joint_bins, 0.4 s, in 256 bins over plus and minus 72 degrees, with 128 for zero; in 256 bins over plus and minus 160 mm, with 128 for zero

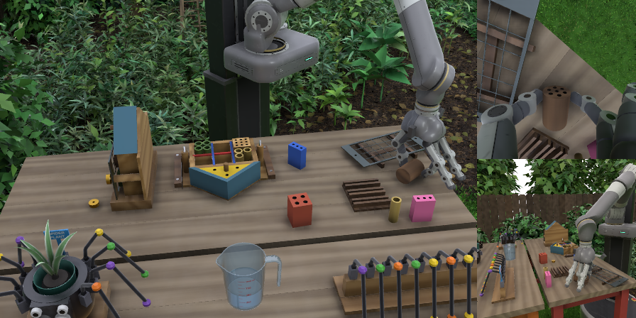R joints -32 54 -40 95 29 56 -43, 640 35 35, 0 0 -100, 100 1 0, 46, tips 0 -36 176, 30 121 160, 0 34 179, -30 125 157. Torso joints 764. Base. Camera 1219 -1091 863, -64 53 -56, 65 76 -4

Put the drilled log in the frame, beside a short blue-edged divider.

128 128 128 128 128 128 128 49 128 138 126 128 120 135 128 114 123 128 120 134 128 128 128 128
